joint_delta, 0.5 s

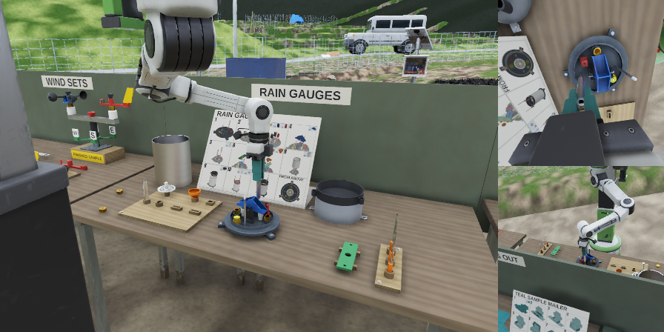R joints -51 77 109 98 -74 -74 42, 755 -4 148, 0 0 -100, -100 6 0, 15. Torso joints 542. Base. Camera -235 -360 548, 88 35 -33, 37 -93 0

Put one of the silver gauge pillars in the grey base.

R509453531447540538519495 B500500500
